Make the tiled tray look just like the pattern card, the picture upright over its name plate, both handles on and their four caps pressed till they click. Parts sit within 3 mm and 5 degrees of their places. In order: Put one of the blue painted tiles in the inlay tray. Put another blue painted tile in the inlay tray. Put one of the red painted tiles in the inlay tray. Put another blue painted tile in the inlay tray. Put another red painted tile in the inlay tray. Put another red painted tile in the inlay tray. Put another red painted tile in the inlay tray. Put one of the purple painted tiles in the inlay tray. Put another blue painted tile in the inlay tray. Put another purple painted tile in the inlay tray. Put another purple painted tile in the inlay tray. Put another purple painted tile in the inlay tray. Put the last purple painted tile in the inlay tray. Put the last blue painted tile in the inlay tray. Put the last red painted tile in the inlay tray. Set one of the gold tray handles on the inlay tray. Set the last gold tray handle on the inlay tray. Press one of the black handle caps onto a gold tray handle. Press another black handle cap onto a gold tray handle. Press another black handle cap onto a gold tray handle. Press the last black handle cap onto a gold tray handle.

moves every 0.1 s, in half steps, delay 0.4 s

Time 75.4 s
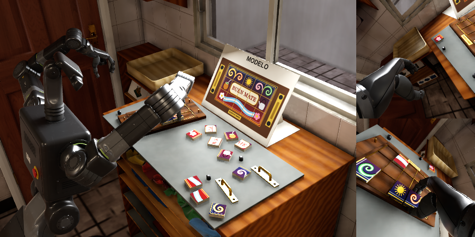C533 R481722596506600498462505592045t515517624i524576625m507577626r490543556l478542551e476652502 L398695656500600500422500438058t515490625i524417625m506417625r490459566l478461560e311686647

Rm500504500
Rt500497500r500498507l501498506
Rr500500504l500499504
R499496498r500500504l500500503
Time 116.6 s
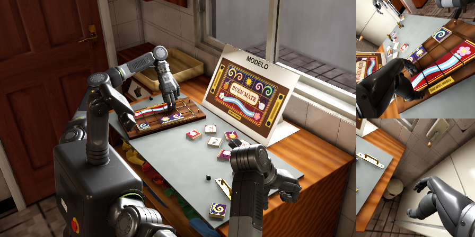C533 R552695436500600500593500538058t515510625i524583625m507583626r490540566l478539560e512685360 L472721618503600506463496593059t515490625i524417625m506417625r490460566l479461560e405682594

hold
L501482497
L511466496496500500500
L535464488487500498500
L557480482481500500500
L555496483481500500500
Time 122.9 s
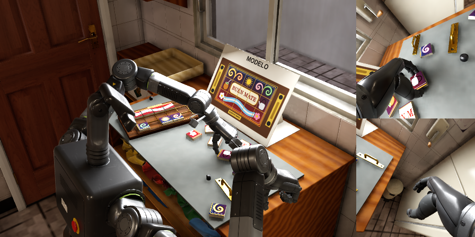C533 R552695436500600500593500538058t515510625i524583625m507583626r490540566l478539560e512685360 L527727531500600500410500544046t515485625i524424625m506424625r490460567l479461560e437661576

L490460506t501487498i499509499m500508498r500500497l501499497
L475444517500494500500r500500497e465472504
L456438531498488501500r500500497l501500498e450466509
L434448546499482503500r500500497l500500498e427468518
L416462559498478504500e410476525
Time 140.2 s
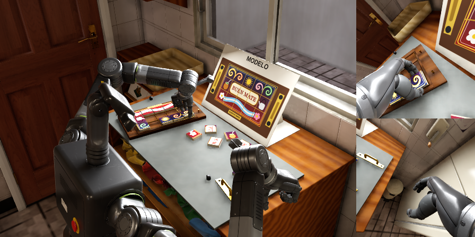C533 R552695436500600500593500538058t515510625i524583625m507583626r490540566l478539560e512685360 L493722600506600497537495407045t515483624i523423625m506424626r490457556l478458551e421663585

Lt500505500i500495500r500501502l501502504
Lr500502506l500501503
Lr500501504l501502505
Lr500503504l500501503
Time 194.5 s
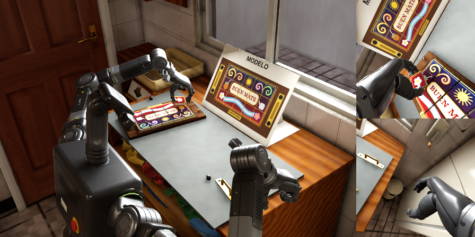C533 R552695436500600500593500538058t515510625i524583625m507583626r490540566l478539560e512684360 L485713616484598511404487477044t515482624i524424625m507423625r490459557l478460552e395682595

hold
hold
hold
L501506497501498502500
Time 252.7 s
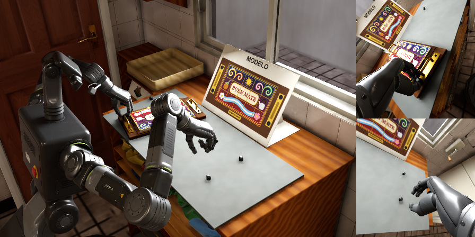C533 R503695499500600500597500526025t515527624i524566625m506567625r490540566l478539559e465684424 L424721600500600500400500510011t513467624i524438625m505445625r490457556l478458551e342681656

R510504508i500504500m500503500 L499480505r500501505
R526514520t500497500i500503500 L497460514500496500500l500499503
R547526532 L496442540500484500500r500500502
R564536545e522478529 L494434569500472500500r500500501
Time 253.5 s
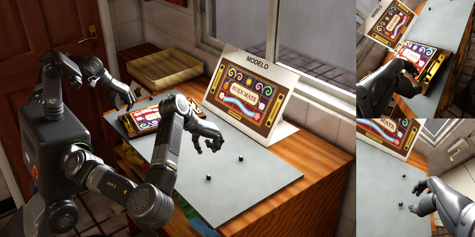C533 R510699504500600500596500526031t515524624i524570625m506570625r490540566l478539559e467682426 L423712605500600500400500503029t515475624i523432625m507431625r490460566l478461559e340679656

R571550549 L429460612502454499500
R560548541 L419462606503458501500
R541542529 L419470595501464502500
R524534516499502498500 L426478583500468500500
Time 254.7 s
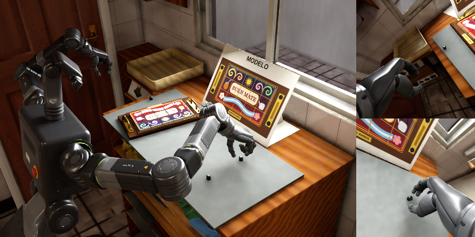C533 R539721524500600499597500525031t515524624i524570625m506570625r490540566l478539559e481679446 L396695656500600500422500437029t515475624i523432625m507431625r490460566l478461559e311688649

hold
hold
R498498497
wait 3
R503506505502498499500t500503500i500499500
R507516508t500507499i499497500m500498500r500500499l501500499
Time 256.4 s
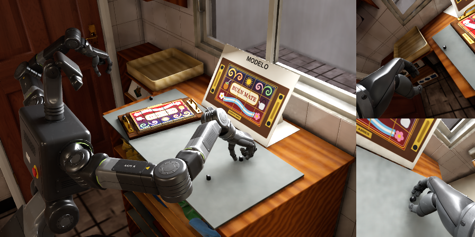C533 R540726525500600500596500526028t515526624i524569625m506569625r490540566l479539559e481681447 L397695656500600500422500437029t515475624i523432625m507431625r490460566l478461559e311688649

Rt500504500i500495500m500496500
Rt500504500i500495500m500496500
Ri500495500m500496500
Rt500504500i500495500m500495500
Rt500504500i500495500m500495500
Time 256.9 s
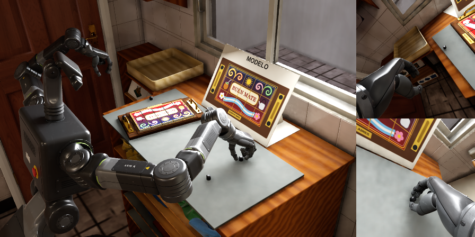C533 R540726525500600500596500526020t515530624i524564625m506565625r490540567l479539559e481681447 L396695656500600500422500437029t515475624i523432625m507431625r490460566l478461559e311688649

Rt499500500i500498500m500495500
R499500498t500502499i499498499m500500499r500500499
Rt501507498i499497499m500499499r500500498l500500499
R497496499t501510498i499497499m500499499r500500497l500500497
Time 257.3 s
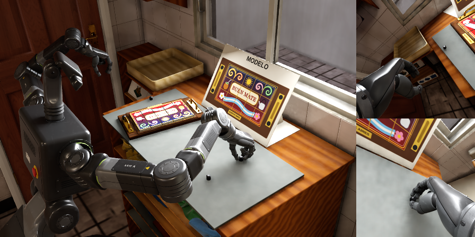C533 R540726525500600500596500526011t515533624i524559626m506560625r490540567l479539559e481681447 L396695656500600500422500437029t515475624i523432625m507431625r490460566l478461559e311688649

R497478502t501508498m500498499r500500497
R494458510i499495499m500496499r500500497e500478512
R485440530i499495498r500500497l501500498
R474436555500498500500t500507498r500500497l501501498
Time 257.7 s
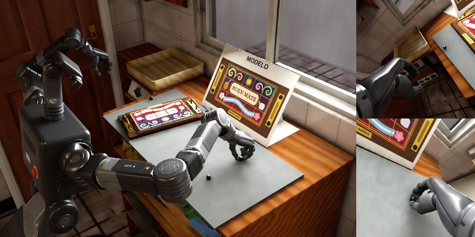C533 R540726525500600500596500526010t515534624i524557626m506559625r490540565l479539559e481681447 L396695656500600500422500437029t515475624i523432625m507431625r490460566l478461559e311688649

R462450581500496500500
R455468601500494500500t501509498r500500497l500500498
R449484614500494500500l500500498e518470589 L499498498
R447494618500494500500t501509497m500496498r500501497l500500498e514470598
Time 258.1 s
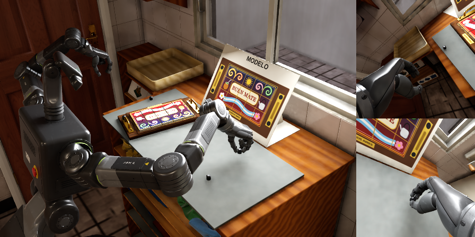C533 R538718529500600500596500526009t515534624i524557626m506558625r490540562l479540556e482677449 L397695656500600500422500437029t515475624i523432625m507431625r490460566l478461559e311688649

R444498622500494500500l500501498e508474600
R444498622500494500500
R446498621500494500500
R448496620r499501499l500501499
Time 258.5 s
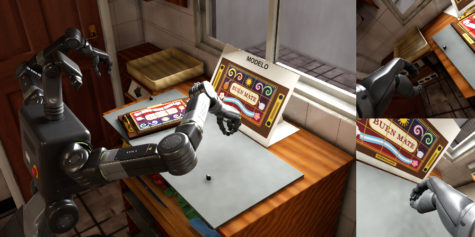C533 R529712550500600500595500530009t515534625i524557625m506558625r490540559l479540553e485671463 L397695656500600500422500437029t515475624i523432625m507431625r490460566l478461559e311688649

R448498615503496501500 L498496497
R448500612503494501500
R452506603502494499500r500502499
R459514587
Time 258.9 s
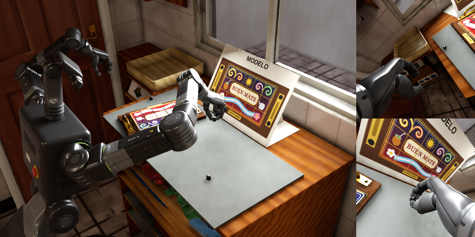C533 R518712576500600499594500534008t515534624i524557625m506558625r490541557l479541551e486666485 L396695657500600500422500437029t515475624i523432625m507431625r490460566l478461559e311688649

R471518561502496499500
R484522535
R494514513
hold
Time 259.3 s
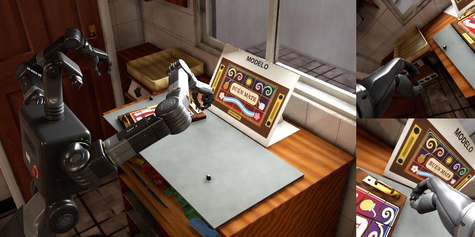C533 R508713598500600500593500537008t515534624i524557625m506558625r490543556l478542551e482666507 L396695657500600500422500437029t515475624i523432625m507431625r490460566l478461559e311688649

hold
hold
hold
hold
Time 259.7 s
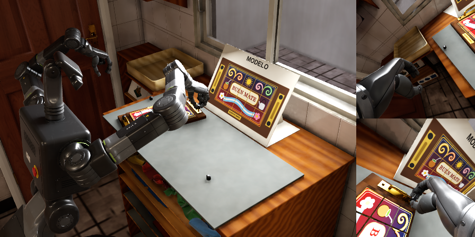C533 R505717606500600500592500538008t515534624i524557625m506558625r490543556l478542551e480669516 L396695656500600500422500437029t515475624i523432625m507431625r490460566l478461559e311688649

R502498496
hold
hold
R498498497
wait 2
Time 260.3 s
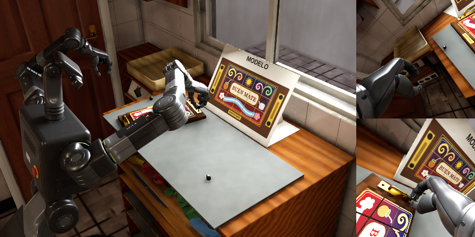C533 R505717606500600500592500538008t515534624i524557625m506558625r490543556l478542551e480669516 L396695657500600500422500437029t515475624i523432625m507431625r490460566l478461559e311688649

R498500497
R496504498
R495506496
R496508498
R498510497
R499510498
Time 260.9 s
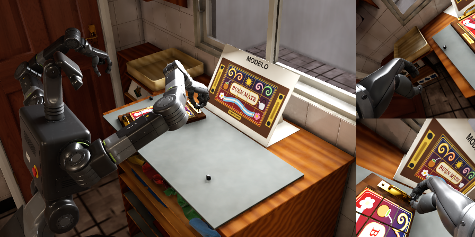C533 R505717606500600500592500538008t515534624i524557625m506558625r490543556l478542551e480669516 L396695657500600500422500437029t515475624i523432625m507431625r490460566l478461559e311688649

R499498498
R499492498
hold
hold
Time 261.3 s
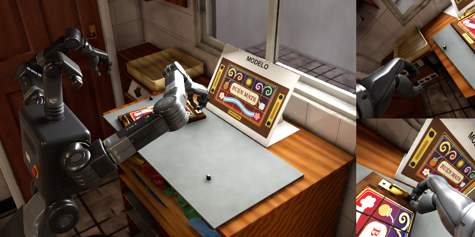C533 R505719606500600501592500538008t515534624i524557625m506558625r490543556l478542551e480669515 L396695656500600500422500437029t515475624i523432625m507431625r490460566l478461559e311688649

hold
Rt502508498i499496499m499495498
hold
R498496497
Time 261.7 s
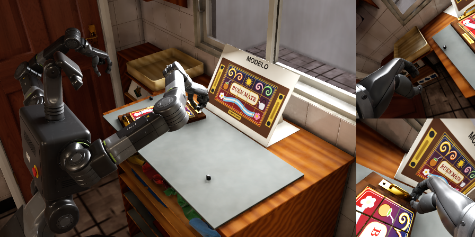C533 R505719606500600500592500538008t515535624i524557625m506558625r490543556l478542551e480669516 L396695657500600500422500437029t515475624i523432625m507431625r490460566l478461559e311688649

R498492497498500501500
R498492497
hold
R498500497
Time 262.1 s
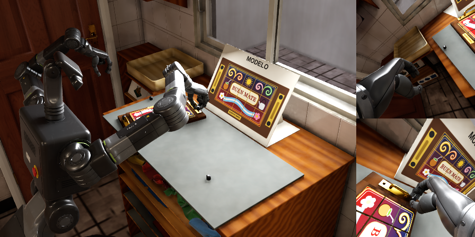C533 R505719606500600500592500538008t516535624i524557626m506558625r490543556l478542551e480669516 L396695657500600500422500437029t515475624i523432625m507431625r490460566l478461559e311688649

R498506497t499508498
R500508496
R500510496
R501510497
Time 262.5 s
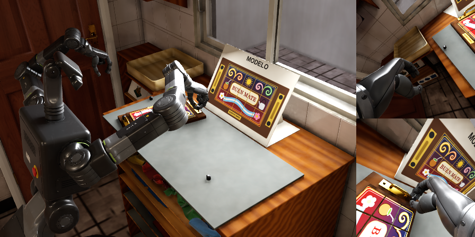C533 R504718606499600499592501538008t517535624i524558626m505558625r490543556l478542551e480669516 L396695657500600500422500437029t515475624i523432625m507431625r490460566l478461559e311688649

R501498497
Rm501497499
hold
hold
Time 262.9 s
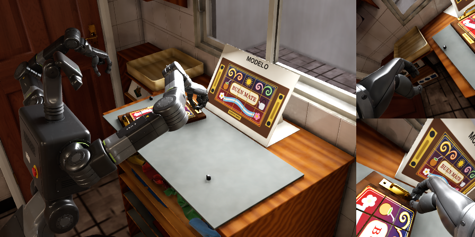C533 R504719606500600500592500538008t516534624i524557625m505557624r490543556l478542551e480669516 L396695656500600500422500437029t515475624i523432625m507431625r490460566l478461559e311688649

hold
hold
R499496498
R499494498502500499500
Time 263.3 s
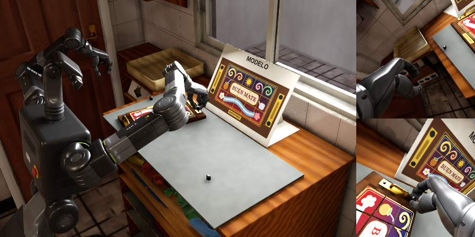C533 R504719606499600499592501538008t516534625i524557625m506558625r490543556l478542551e480669516 L396695657500600500422500437029t515475624i523432625m507431625r490460566l478461559e311688649

R501492497
hold
R501496495t498508497i499497499
R501504495
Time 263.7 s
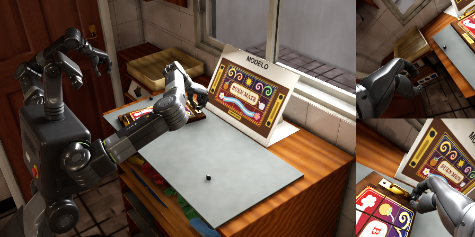C533 R504719606499600499592501538008t516534624i524557625m506558625r490543556l478542551e480669516 L396695657500600500422500437029t515475624i523432625m507431625r490460566l478461559e311688649

R501508497
R499510498
R499508498
R499498498
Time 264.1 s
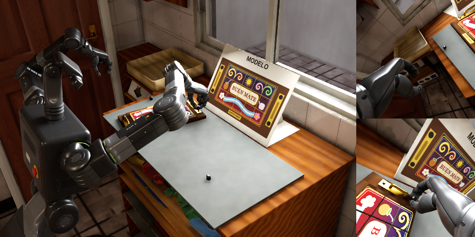C533 R505718605500600500592500538008t516534624i524557625m507558625r490543556l478542551e480669515 L396695656500600500422500437029t515475624i523432625m507431625r490460566l478461559e311688649

hold
Rt501508498
hold
Ri500498499m499495497
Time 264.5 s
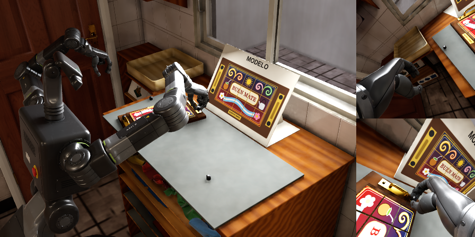C533 R505719605500600500592500538008t514535624i524556625m507559625r490543556l478542551e480669515 L396695656500600500422500437029t515475624i523432625m507431625r490460566l478461559e311688649

hold
hold
R500494496
R500490496
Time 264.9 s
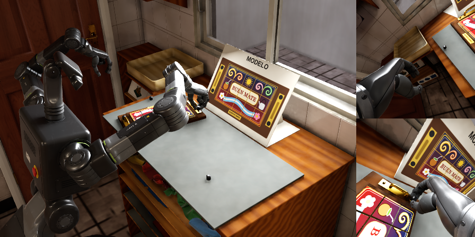C533 R505719605500600500592500538008t515535624i524557625m507559625r490543556l478542551e480669515 L396695657500600500422500437029t515475624i523432625m507431625r490460566l478461559e311688649

R499490498
R499494503
R499500503
R500506500
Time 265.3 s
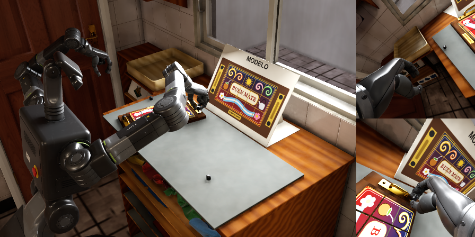C533 R505719605500600500592500538008t515535624i524557625m506559624r490543556l478542551e480669515 L396695657500600500422500437029t515475624i523432625m507431625r490460566l478461559e311688649

R500510496
R500510496
hold
R499500498
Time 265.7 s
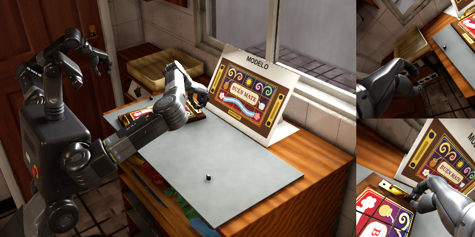C533 R505718606500600500592500538008t515535624i524557625m506559624r490543556l478542551e480669516 L396695657500600500422500437029t515475624i523432625m507431625r490460566l478461559e311688649

hold
hold
R499500498
R499502498t501513496i499494499m500493498r500499501l500500501
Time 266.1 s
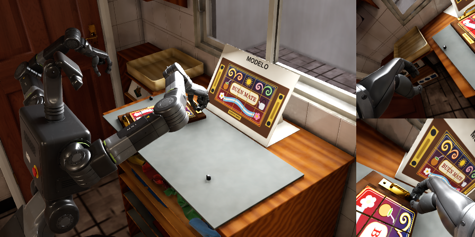C533 R505720606500600500592500538008t515535624i524557625m506558624r490543556l478542551e480670516 L396695656500600500422500437029t515475624i523432625m507431625r490460566l478461559e311688649

R499508498t502521492i498491497m500489496
R499512498t501515495i498494498m500492497
R501512497m500491496r500501499
R501514497t501515494m500490495l500500499
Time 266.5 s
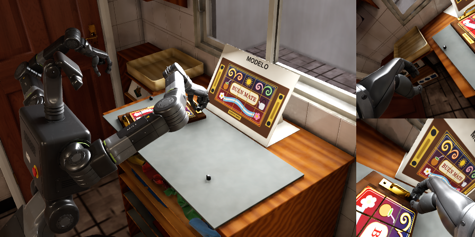C533 R505720606500600500592500538008t515535624i524557625m506559624r490543556l478542551e480670516 L396695656500600500422500437029t515475624i523432625m507431625r490460566l478461559e311688649

R500514496t501518493i499494497m500489495
Rt501520492i499493497
Rm499489495
R499510498m499488495l501500500
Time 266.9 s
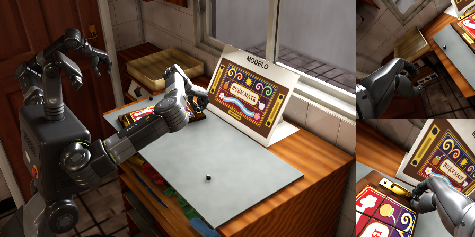C533 R505722606500600500592500538006t515536624i524555625m506559625r490543556l478542551e480671516 L396695656500600500422500437029t515475624i523432625m507431625r490460566l478461559e311688649

R499502498i498494498
R498494497
R498492497
hold
hold
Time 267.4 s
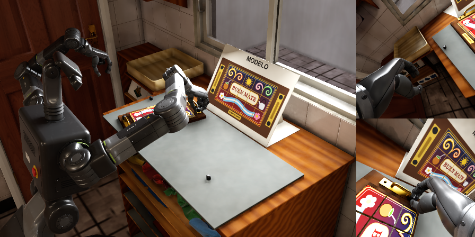C533 R505722606501600501592499538005t516536624i524554624m506558624r490543556l478542551e480671516 L396695656500600500422500437029t515475624i523432625m507431625r490460566l478461559e311688649

Rt500515495i499495499m500491496
Rt500505499i500498500m500497499
Rt500499500i500500499m500501500
R499494498t500499500i500501499
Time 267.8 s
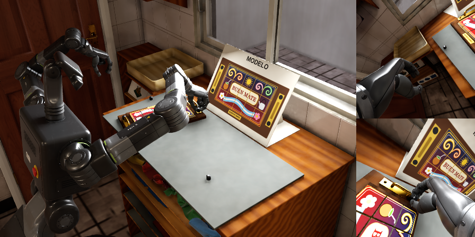C533 R505722606500600500592500538005t516537624i524555625m506559625r490543556l478542551e480671516 L396695657500600500422500437029t515475624i523432625m507431625r490460566l478461559e311688649

Rt500498499i499502499m500501499
Rt500498500i499502500m500502500
Rt500494500i500507501m500505500r500499501l500499501
Rt499492501i500512501m500509500r500499502
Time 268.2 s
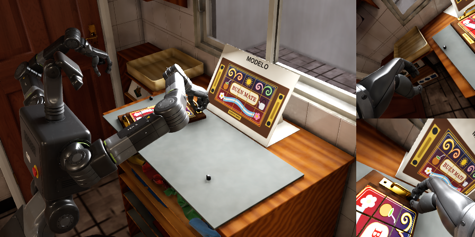C533 R505722606500600500592500538007t516536624i524555625m506560625r490543556l478542551e480671516 L396695656500600500422500437029t515475624i523432625m507431625r490460566l478461559e311688649

Rm500507500r500498506l501498505
Rt499496500i500505500m500503500r500499504l500499504
Rr500499507l501499506
Rt500499500r500499505
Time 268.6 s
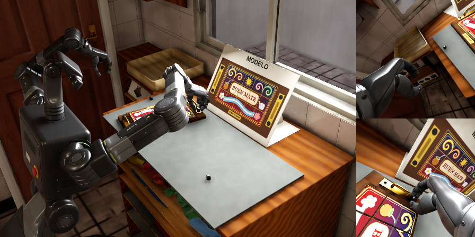C533 R505721606500600500592500538017t516531624i524561625m506564625r490543556l478541551e480671516 L396695657500600500422500437029t515475624i523432625m507431625r490460566l478461559e311688649

Rr500499504l501499503
R500496496
R500492496l500500501
Rr500500501
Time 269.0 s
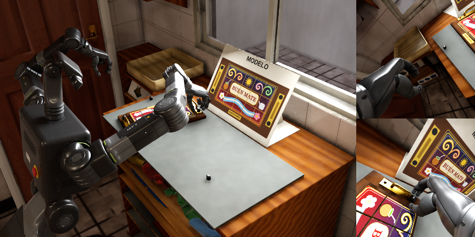C533 R505721606500600500592500538028t515526624i524569625m506569625r490541563l479540557e480671516 L396695657500600500422500437029t515475624i523432625m507431625r490460566l478461559e311688649

hold
hold
R499478491 L519504493500504500500t500501500i500498500m500499500
R499458479 L542514489500510500500
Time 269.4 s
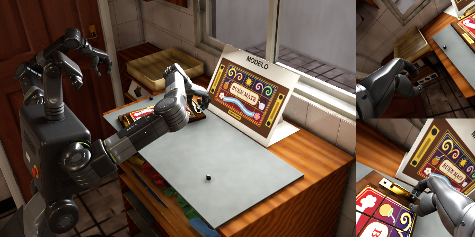C533 R505721606500600500592500538029t515525624i524569625m506569625r490540565l479539559e480670516 L396695657500600500422500437029t515475624i523432625m507431625r490460566l478461559e311688649

R499444452500502500500 L572528485500518500500
R497448420500504500500 L595538480500522500500
R499454393500504500500 L614544476502526499500
R498464375500504500500 L622546474502528499500
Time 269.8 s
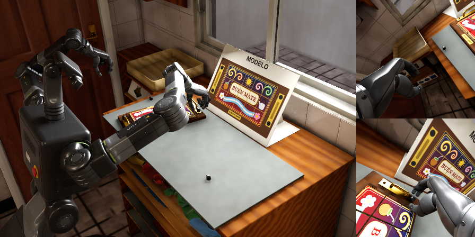C533 R505718605500600500592500538029t515525624i524569625m506569625r490540566l479539559e480670516 L399696656500600500421500439030t515476624i523431625m507431625r490460566l478461559e312688649

R497470367500504500500 L620548475502528499500e588486519
R495472363498504501500 L615550478502526499500e590488514
R495474363498504501500 L603550481501524497500
R495476363498506501500 L588550483499520498500
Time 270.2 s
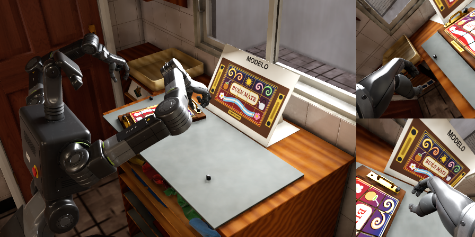C533 R505708589501600500593499536029t515525624i524569625m506569625r490540566l479539559e483664502 L419704653500600500412500452032t515476624i523430625m507430626r490460566l478461559e323685653

R496474365 L560542487501514497500
R495474363498504501500e472516379 L534534491501508497500
R494474361498504501500 L511520496
R495474363498506501500 L502506499
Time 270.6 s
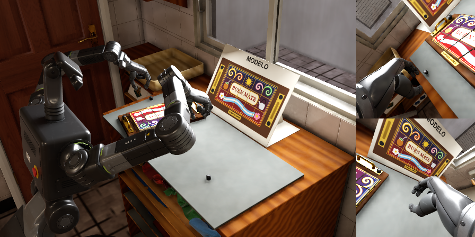C533 R504703561501600501594499533029t515525624i524569625m506569625r490540566l479539559e484662476 L441715649499600500405499469032t515476624i523430625m507430626r490460566l478460559e341683656

R496474365
R497476367498504501500
R497482378498504501500
R496486391498504501500
